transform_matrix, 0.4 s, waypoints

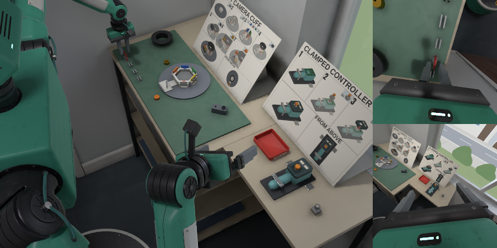R 498 -174 1315, 70 54 -47, 72 -56 42, 110. L 342 755 918, 0 -1 -100, -98 -21 0, 21. Base. Camera 310 -668 2023, 13 64 -76, 97 -25 -4
right matrix: 0.040 0.715 0.698 0.498 0.633 -0.559 0.536 -0.174 0.773 0.420 -0.475 1.315; gripper: 0.110
left matrix: 0.214 -0.977 -0.003 0.342 -0.977 -0.214 -0.005 0.755 0.005 0.004 -1.000 0.918; gripper: 0.021
base: 0.000 0.000 0.000

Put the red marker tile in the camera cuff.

right matrix: 0.040 0.715 0.697 0.498 0.632 -0.559 0.537 -0.174 0.774 0.419 -0.475 1.315
left matrix: 0.206 -0.978 -0.004 0.342 -0.978 -0.206 -0.008 0.755 0.007 0.005 -1.000 0.906
